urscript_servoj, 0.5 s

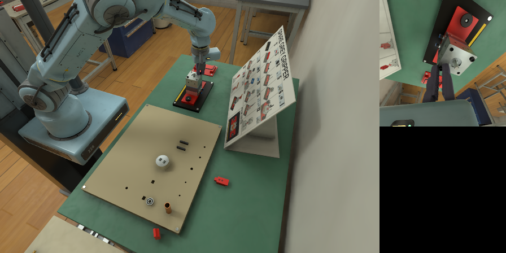R joints -15 44 43 93 -52 67 -77, 467 368 94, 0 0 -100, -79 -61 0, 7. Torso joints 522. Base. Camera 712 -303 602, -26 58 -77, 92 38 -2
servoj([-0.2642, 0.7643, 0.7516, 1.6158, -0.9151, 1.1752, -1.3387])
rq_move(230)
set_torso([0.522])
set_base([0.000, 0.000, 0.0000])

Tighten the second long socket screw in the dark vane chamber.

servoj([-0.4000, 0.7057, 0.5332, 1.6030, -0.7218, 1.1150, -0.4120])
rq_move(255)
set_base([0.000, 0.000, 0.0001])
